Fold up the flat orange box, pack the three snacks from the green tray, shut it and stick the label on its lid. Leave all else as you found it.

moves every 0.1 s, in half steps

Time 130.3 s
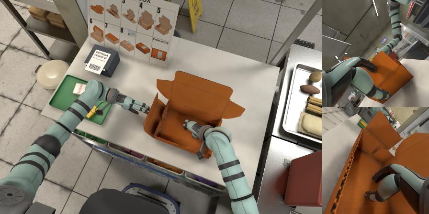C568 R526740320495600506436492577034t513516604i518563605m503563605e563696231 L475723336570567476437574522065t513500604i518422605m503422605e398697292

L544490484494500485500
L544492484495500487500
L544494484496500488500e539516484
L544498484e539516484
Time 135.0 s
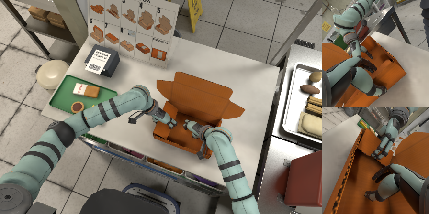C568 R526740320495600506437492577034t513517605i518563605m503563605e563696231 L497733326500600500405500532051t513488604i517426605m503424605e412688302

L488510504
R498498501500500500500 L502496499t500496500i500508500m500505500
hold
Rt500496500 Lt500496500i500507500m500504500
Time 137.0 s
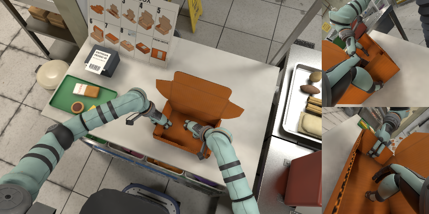C568 R526740319495600506437492577034t512517604i518563605m503563605e563696230 L494739326501600500405501532023t513474603i517440605m503438605e410690300

Rt502495501 L498500501t501489497i500512497m500505499
Lt501488497i500513497m500506499
Lt501487496
Rt503495501 Lt501486496i499514497m501506499
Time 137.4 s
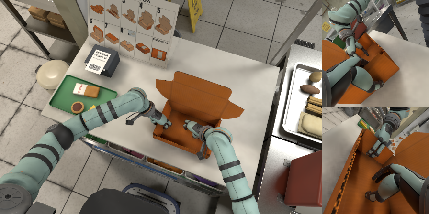C568 R526740319495600506437492577034t512516604i518563605m503563605e563696230 L494739326501600500405500532019t514473603i518442605m503440605e410690300

Lt501485495i499514496m501506498
Lt501483494i499515496m500507498
Lt502482493i500516495
hold
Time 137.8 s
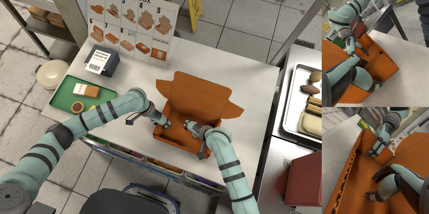C568 R526740319495600506437492577035t512516604i518563605m503563605e563696230 L494739326500600500405500532017t513472603i517444605m503442605e410690300

Lt502480492i500517494m500507497
hold
Rt504495502 Lt502479492i499518494m501508498
Lt502478491
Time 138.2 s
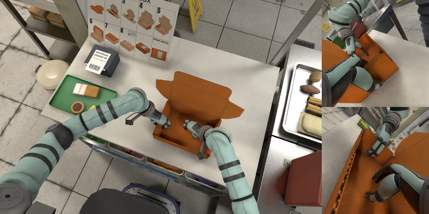C568 R526740320495600506437492577035t512515604i518563605m503563605e563696230 L493739326500600500405500532015t513471603i517445605m503443604e410690300

Lt503477490i500518493m500507498
Lt503476489i500518493m500507497
Rt504496500
Lt503475488i499519492m500508497
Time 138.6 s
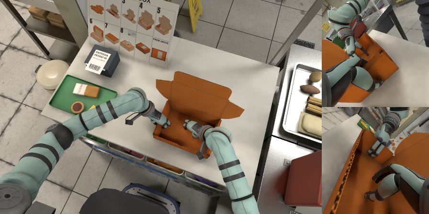C568 R526740320496600506436492577035t512515605i518563605m503563605e563696230 L493739327500600500405500532013t514470603i518446605m503444605e410690300

hold
Rt505496501 Lt503474487i499520491
hold
Lt503473486i497520491m501508497
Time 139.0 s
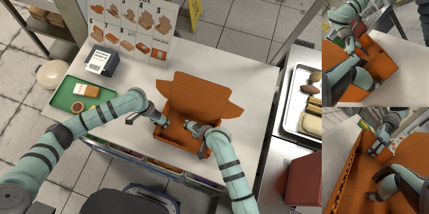C568 R526740320496600506436492577035t512515604i518563605m503563605e563696230 L493739327500600500405500532011t514470602i520447605m503445604e410690300

Lt503472485i496520491m501508496
Lt504471484i497521490
hold
Rt505496500
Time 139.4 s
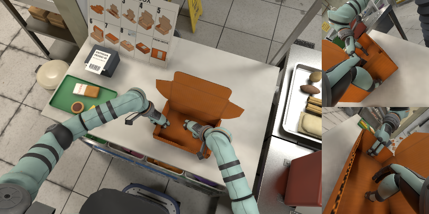C568 R526740320496600506436492577035t512515605i518563605m503563605e563696230 L493739327500600500405500532008t513469602i519449604m504447604e410690300

hold
hold
Rt505497501
Rt505498501
Lt502478490i496515493m500503499
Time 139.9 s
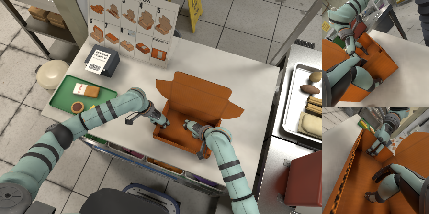C568 R526740320496600506436492577036t512515604i518563605m503563605e563696230 L493739327500600500405500532007t514468602i520450604m504448603e410690300

Lt502483493i496512495m500501500
Rt505498502 Lt501486495i497509496m499500500
Lt502488496i499508497
Rt505498502 Lt502489496i500506498m500499500
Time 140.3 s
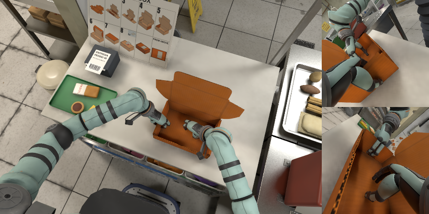C568 R526740320496600506436492577035t512516605i518563605m503563605e563696230 L493739326500600500405500532010t513470603i517449604m503447604e410690300

Lt502490496i500505498
Rt506498501 Lt502491497i500504498m500499500
R499504494
R500476496 Li500504499
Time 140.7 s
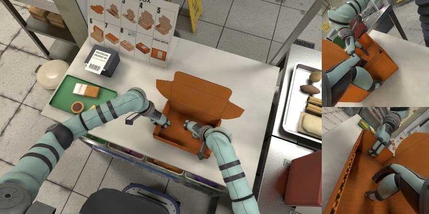C568 R526740319495600506436493577035t515515605i518563605m503563605e563696230 L494739327500600500405500532011t514470603i517448604m503446604e410690300

R498448496 Lt501490497i500506499m500502500
R498432496504500503500t498500499 Lt501492498
R502434495508496507500t495501499 Lt501493498
R508440494515488515500 Li500508498m500503499
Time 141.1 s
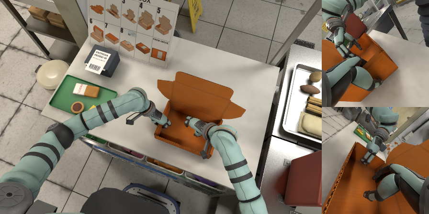C568 R526726319491599511435486575035t514515605i518563605m503563605e568693229 L494739326500600500405500532009t514469603i517448605m503446604e410690300

R511446492519484519500 Lt501492498
R514450493521484523500
R514452493521482523500
R514452493523482522500
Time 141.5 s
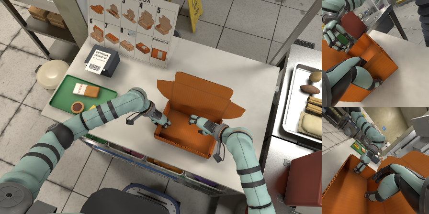C568 R529715318473593524430464562035t513515605i518563605m503563605e571692225 L494739326500600500405500532009t514469603i517448605m503447604e410690300

R511462494517488516500
R504482498506494508500
hold
Lt500491497i500508497m500504499
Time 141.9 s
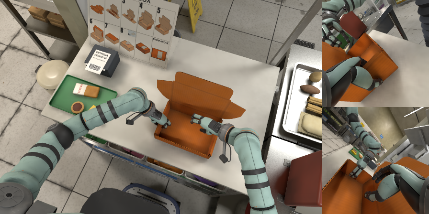C568 R530712318467590527430457557035t513515605i518563605m503563605e572692223 L494739326500600500405500532008t514468603i517448605m503447604e410690300

hold
Rt505503500i500505500m500501500
Rt527516497i501516500m500510502
Rt542534486i503536492m500537499
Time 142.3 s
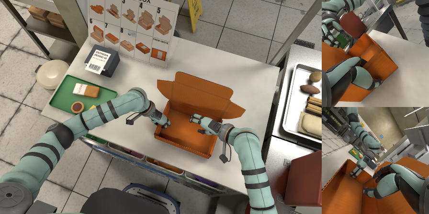C568 R530712318467590527430457557036t530523604i518574606m503570607e572692223 L494739326500600500405500532008t514468603i518449605m503448604e410690300

R499498498t538549472i504545483m500554489
Rt513555463i504539478m500550480
Rt491543469i502520486m500525485
Rt487523484i501507493m500510492
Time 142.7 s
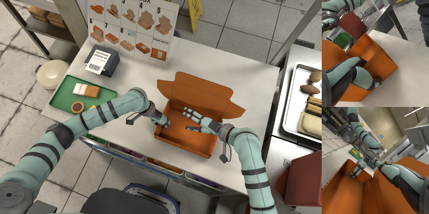C568 R530712318467590527430457557026t554582566i522617586m503623591e572692223 L494739326500600500405500532008t514468603i518449605m503448604e410690300

Rt493507496i499499501m500503497
Rt498495504i494480515m500481511
Rt494482510i492453523m500441513
Rt485471509i494433516m501418485
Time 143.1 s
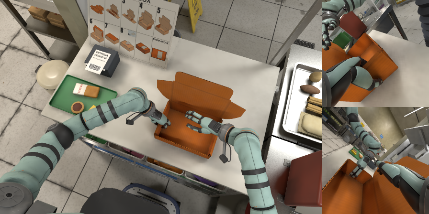C568 R530712318467590527430457557000t545575572i515587605m503584605e572692223 L494739326500600500405500532008t514468603i518449605m503448604e410690300

Rt475463501i498446506m502436462
Rt477469495i500470498
Rm501494483
Rt492492496m500498494
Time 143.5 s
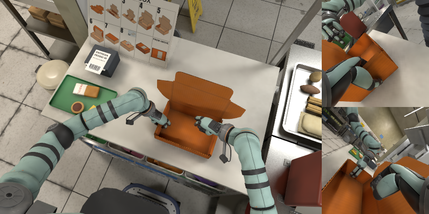C568 R530712318467590527430457557000t521541569i514545606m505537566e572692223 L494739326500600500405500532008t513468603i518449605m503448604e410690300

Rt496495498m500500496
R478500518497498495500i500496499m500500497
R446506548491496487500
R424512567486494482500t499499500e459480598
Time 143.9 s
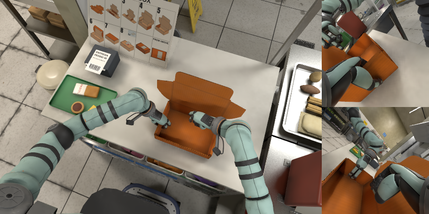C568 R525713323470593523427462557000t518537568i514542605m505537563e569691231 L494739326500600500405500532008t513468603i518449605m503448604e410690300

R420512571484492479500e446474605
R426510561488494481500i500499500
R439510543494498489500
R450512529
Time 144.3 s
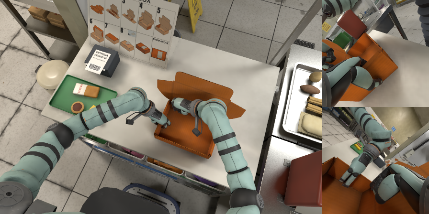C568 R508717337481597513421476556000t518537568i514540605m505537563e558686249 L494739327500600500405500532007t513468603i518449605m503448604e410690300

R455514521
R465514516
R481516507
R492512502
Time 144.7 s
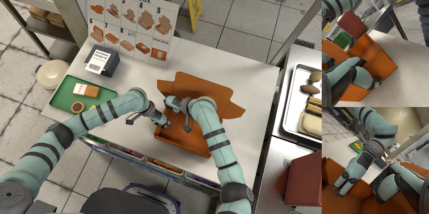C568 R502721340481597514421476557000t518537568i514540604m505537563e552687253 L494739327500600500405500532007t513468603i518449605m503448604e410690300

Li499507498m501504498
hold
hold
R499500498
R499502498
